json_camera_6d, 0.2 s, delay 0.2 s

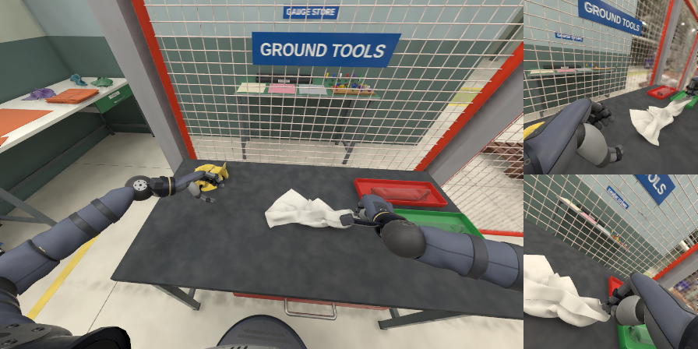R 318 129 573, 9 47 88, 28 -86 43, 0, tips 12 48 123, 21 46 124, 2 50 127, -12 47 122, -28 49 109. L -158 63 612, 72 57 40, -39 81 -44, 44, tips 15 -17 124, 21 -77 126, 4 -77 125, -13 -77 121, -28 -79 109. Base. Head 5 45. Camera 1478, 0 -71 -71
{"right": {"position": [0.318, 0.129, 0.573], "rotation": [-0.956, -0.211, 0.206, 0.282, -0.856, 0.432], "gripper": 0.000, "thumb": [0.012, 0.048, 0.123], "index": [0.021, 0.046, 0.124], "middle": [0.002, 0.050, 0.127], "ring": [-0.012, 0.047, 0.122], "little": [-0.028, 0.049, 0.109]}, "left": {"position": [-0.158, 0.063, 0.612], "rotation": [0.573, -0.164, -0.803, -0.392, 0.805, -0.444], "gripper": 0.044, "thumb": [0.015, -0.017, 0.124], "index": [0.021, -0.077, 0.126], "middle": [0.004, -0.077, 0.125], "ring": [-0.013, -0.077, 0.121], "little": [-0.028, -0.079, 0.109]}, "base": [0.000, 0.000, 0.000], "head": [0.086, 0.786]}

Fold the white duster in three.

{"right": {"position": [0.345, 0.181, 0.583], "rotation": [-0.937, -0.245, 0.251, 0.342, -0.792, 0.505], "gripper": 0.000, "thumb": [0.020, 0.077, 0.106], "index": [0.019, 0.029, 0.116], "middle": [0.005, 0.037, 0.120], "ring": [-0.012, 0.048, 0.121], "little": [-0.027, 0.049, 0.109]}, "left": {"position": [-0.158, 0.063, 0.611], "rotation": [0.573, -0.164, -0.803, -0.392, 0.805, -0.444], "gripper": 0.044, "thumb": [0.015, -0.017, 0.124], "index": [0.021, -0.077, 0.126], "middle": [0.004, -0.077, 0.125], "ring": [-0.013, -0.077, 0.121], "little": [-0.028, -0.079, 0.109]}, "base": [0.000, 0.000, 0.000], "head": [0.086, 0.786]}
